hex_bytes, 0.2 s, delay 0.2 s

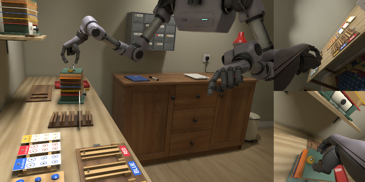R -350 161 1176, 1 100 0, -99 1 11, 40, tips 15 19 124, 23 74 125, 5 75 125, -11 40 66, -27 38 59. L 286 176 641, -10 85 -51, 83 36 44, 0, tips 32 -78 94, 26 -110 121, 5 -40 64, -11 -38 59, -27 -36 54. Base. Camera 396, 1 26 97, 100 -5 0

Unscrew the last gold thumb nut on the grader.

8037FD7FF80080080095F800800800800800800800800800800800800800800800800800800800800800FFF800800800800800800800800800800800800800800800800800800
